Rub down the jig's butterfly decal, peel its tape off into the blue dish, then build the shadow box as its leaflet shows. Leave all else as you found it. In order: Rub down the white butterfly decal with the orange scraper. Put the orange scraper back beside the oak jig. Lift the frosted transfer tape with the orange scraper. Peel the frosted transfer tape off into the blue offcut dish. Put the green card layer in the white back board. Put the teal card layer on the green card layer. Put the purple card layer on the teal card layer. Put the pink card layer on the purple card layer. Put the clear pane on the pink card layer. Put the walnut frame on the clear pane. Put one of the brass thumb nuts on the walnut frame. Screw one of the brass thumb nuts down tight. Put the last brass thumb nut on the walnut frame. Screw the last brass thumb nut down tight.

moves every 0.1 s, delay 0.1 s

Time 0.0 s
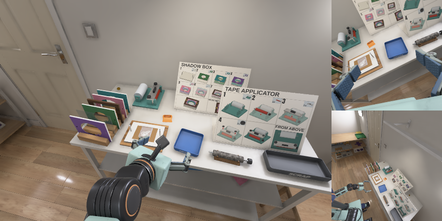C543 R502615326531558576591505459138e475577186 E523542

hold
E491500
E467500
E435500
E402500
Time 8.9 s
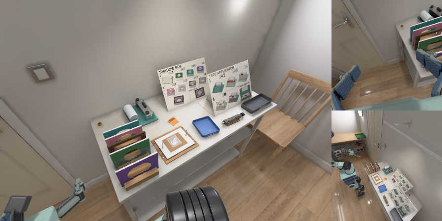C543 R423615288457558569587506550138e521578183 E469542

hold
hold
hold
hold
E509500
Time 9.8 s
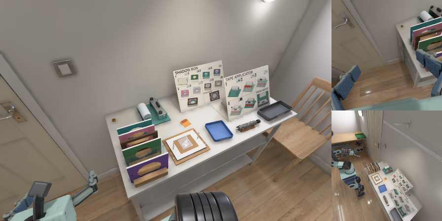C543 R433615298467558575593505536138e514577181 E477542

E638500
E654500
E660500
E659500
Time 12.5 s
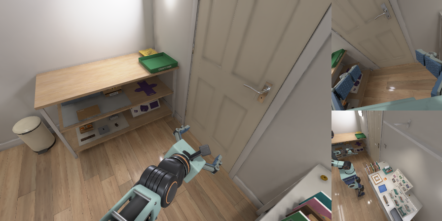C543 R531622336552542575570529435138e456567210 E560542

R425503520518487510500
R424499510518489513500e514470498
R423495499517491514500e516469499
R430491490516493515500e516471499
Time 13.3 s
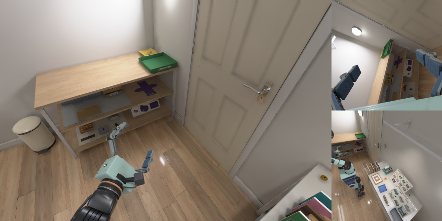C543 R473616335523511597560577477138e466546209 E560542

R471484471509501512500e510487497
R479487475506501509500e508490498
R484489478505502507500e507492499
R490492483504502505500e504495500
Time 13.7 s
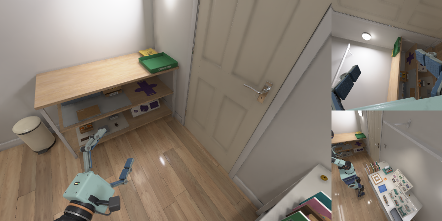C543 R461610322523503597546588486138e471539207 E560542

R495495490503501503500e502497499
R498498497
hold
hold
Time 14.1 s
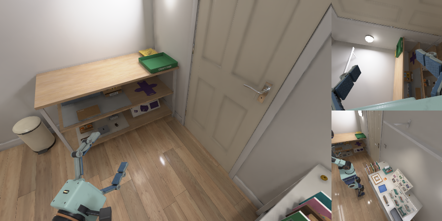C543 R459608318525501597542590489138e473538207 E560542

hold
R500500500
R495500497500499501500
R484499492499497502500
R470496485499494504500e507493500
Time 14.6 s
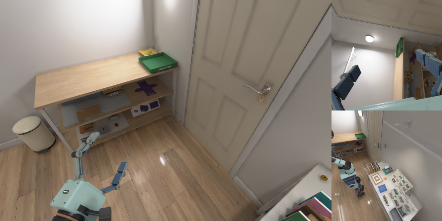C543 R458608318524501597541590489138e473538207 E560542

R457492476500491506500e509490501
R446488467500489508500e511488500
R438480456500488510500e513486499
R434471446500487513500e516485498
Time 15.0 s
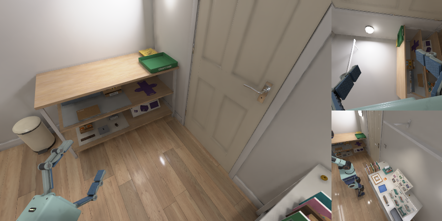C543 R440604307511504599534594493138e477534207 E560542

R433460435499485516500e519483497
R436448426499484518500e522482497
R444435418499485521500e524481498
R456424413499485522500e526481498
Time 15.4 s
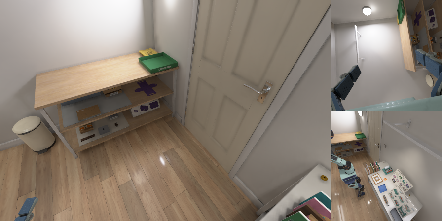C543 R412588280489505599513599496138e485526206 E560542

R471417413498486523500e528482498
R488414418497488524500e528483498
R502412423496490524500e528484498
R514416431495491522500e527486499
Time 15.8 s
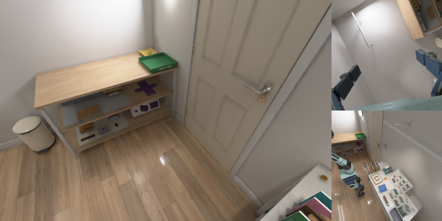C543 R399552242468502595480597491138e497518205 E560542

R523423441495492520500e526488500
R529430450494493518500e524490500
R531441460495495516500e521492500
R529453470496496513500e517494499
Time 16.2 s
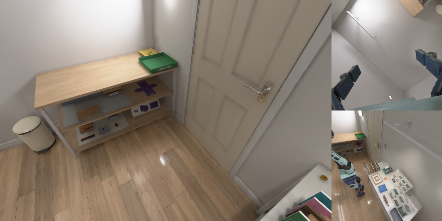C543 R408518215456500590454586478138e508513205 E560542

R523467479497497509500e513495500
R517478487497498506500
R508490495
hold
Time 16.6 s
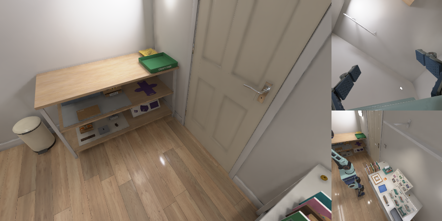C543 R419503205452499588443576469138e515510205 E560542

hold
hold
R500500499
R500499501500501501500
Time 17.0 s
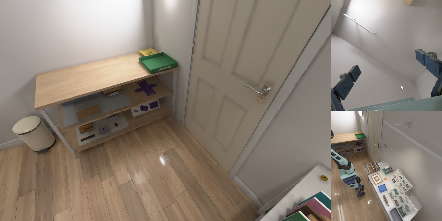C543 R419502205452499588443576470138e515510205 E560542

R504494509498502503500
R512483525495505506500
R523471544492510510500
R535461559489513514500
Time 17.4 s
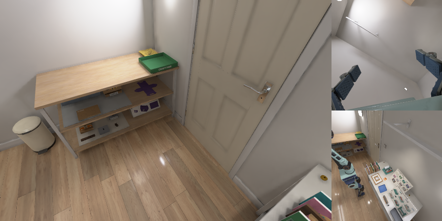C543 R422499210456500590438572469138e517510206 E560542

R550453569487516519500
R569446577485519524500
R586445576484519528500
R604446572485520532500
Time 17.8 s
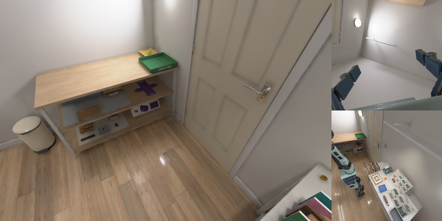C543 R443479239477509597414546475138e529507210 E560542

R619450561487520535500e549500499
R630455548489520537500e549503495
R634464532492518537500e547506490
R633472515495517536500e545509485
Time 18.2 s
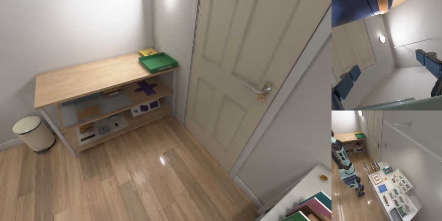C543 R492457267497525597400493499138e550506210 E560542

R622480500498515533500e539510482
R611487490500514531500e534511479
R591493484501511526500e526511480
R570497482502508520500e519510484
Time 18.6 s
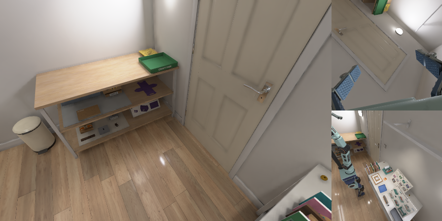C543 R546448270504531595419445521138e568511203 E560542

R549499485502507514500e514508487
R528500491501505507500e507504492
R510500497501502502500e503501497
R500500500
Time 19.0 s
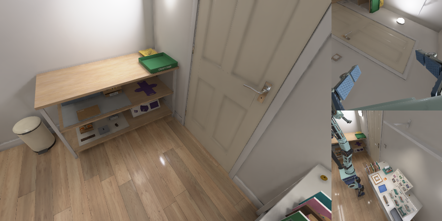C543 R569448263505530595436427526138e574514197 E560542

hold
hold
hold
hold
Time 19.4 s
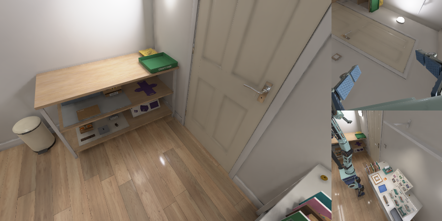C543 R570448263506529595437427526138e575514197 E560542

R499500501499501500500
R498501501499503500500
R496501502499504500500
R496502503498505501500e491497496
